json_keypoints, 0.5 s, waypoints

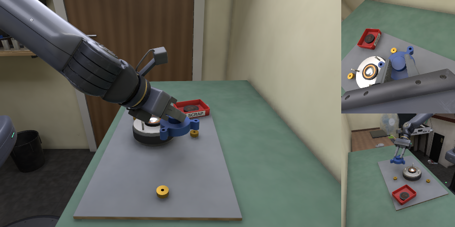R 633 -185 132, 70 32 -64, 43 -90 1, 33. Camera 496 -613 365, 25 85 -46, 95 -30 -3
{"arm": {"points": [549.0, -223.2, 208.4, 621.5, -160.9, 131.2, 644.0, -208.6, 131.9]}}

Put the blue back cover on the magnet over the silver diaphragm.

{"arm": {"points": [523.8, -132.5, 218.4, 598.5, -74.7, 141.8, 615.9, -110.5, 142.0]}}
